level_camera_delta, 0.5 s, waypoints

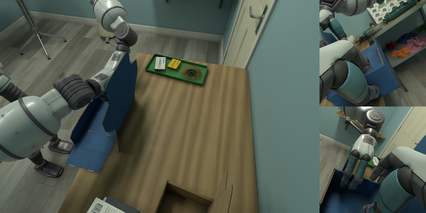R -196 608 573, 8 95 29, 46 -30 83, 61, tips 21 17 154, 30 99 155, 6 99 155. L -220 682 665, -9 94 -33, 24 34 91, 7, tips 21 -45 153, 30 -72 154, 6 -73 153. Base. Camera 1529, 0 78 63, 100 0 0

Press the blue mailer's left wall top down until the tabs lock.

R512550538526498485501t500500500i500500500m500500500 L500501500500500500493t500493498i500507498m500505497 B500500500
